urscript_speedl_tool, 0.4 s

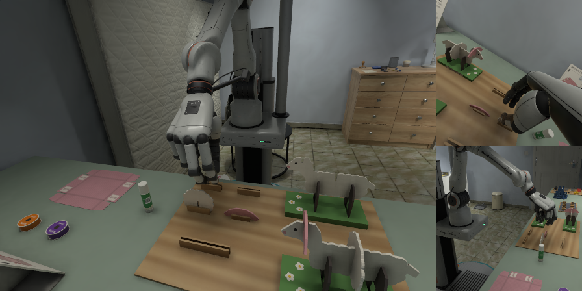R -36 300 473, 12 99 -4, -30 0 -95, 23, tips 21 44 176, 33 88 178, 9 89 178, -14 57 94, -30 56 84. Base. Camera 442, -3 43 90, 100 7 0

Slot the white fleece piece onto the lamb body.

speedl(in_tool([-0.169, 0.005, 0.050, 0.01, 0.04, 0.02]), a=5)
rq_move(212)
set_thumb([0.000, 0.000, 0.000])
set_index([0.000, 0.000, 0.000])
set_middle([0.000, 0.000, 0.000])
set_ring([0.000, 0.000, 0.000])
set_little([0.000, 0.000, 0.000])
set_base([0.000, 0.000, 0.000])
